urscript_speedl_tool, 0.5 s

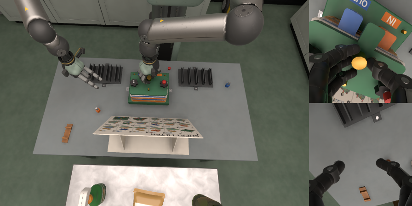R -348 752 429, 0 100 -1, 94 0 -35, 51, tips 0 -35 145, 23 102 129, 0 33 147, -23 102 130. L -7 754 439, 0 100 0, 92 0 38, 21, tips 0 18 144, 23 -10 144, 0 -20 147, -23 -12 145. Base. Camera 906, 2 93 37, 100 -3 0

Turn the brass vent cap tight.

speedl(in_tool([0.000, 0.000, 0.000, 0.00, 0.00, 0.00]), a=5) # right
rq_move(153) # right
set_thumb([0.000, 0.000, 0.000]) # right
set_index([0.000, 0.000, 0.000]) # right
set_middle([0.000, 0.000, 0.000]) # right
set_ring([0.000, 0.000, 0.000]) # right
speedl(in_tool([-0.001, 0.000, 0.000, 0.00, -0.01, 2.07]), a=5) # left
rq_move(243) # left
set_thumb([0.000, 0.000, 0.000]) # left
set_index([0.000, 0.000, 0.000]) # left
set_middle([0.000, 0.000, 0.000]) # left
set_ring([0.000, 0.000, 0.000]) # left
set_base([0.000, 0.000, 0.000])
